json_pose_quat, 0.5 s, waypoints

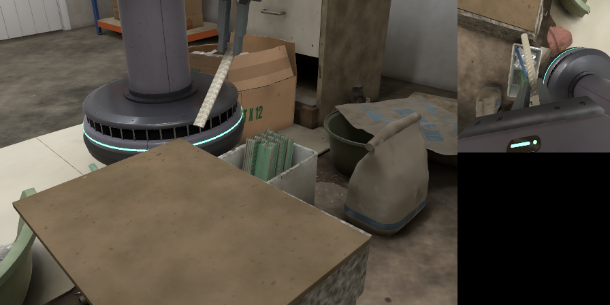R 326 -42 448, -15 -3 -99, -89 -43 15, 19. Camera 935 -593 653, -66 58 -47, 67 74 -4
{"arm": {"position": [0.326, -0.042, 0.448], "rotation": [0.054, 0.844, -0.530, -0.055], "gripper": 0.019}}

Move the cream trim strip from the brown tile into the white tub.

{"arm": {"position": [0.301, 0.012, 0.365], "rotation": [-0.034, 0.789, -0.606, -0.098], "gripper": 0.000}}
